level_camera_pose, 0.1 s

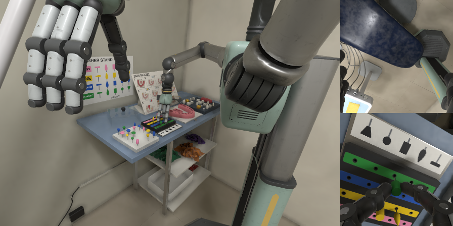R 1 446 997, -1 99 -11, -19 -11 -98, 9, tips 0 -15 145, 23 83 143, 0 12 147, -23 82 143. L -96 63 248, 0 100 0, 25 0 97, 126, tips 0 76 145, 23 -74 147, 0 -74 147, -23 -74 147. Base. Camera 520, 3 39 92, 100 -7 0
R500611499499599489481489402009t500500500i500500500m500500500r500500500 L476516312500600500525500597126t500500500i500500500m500500500r500500500 B500500500

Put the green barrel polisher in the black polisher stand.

R500612499499599489481489402000t500505498m500491497
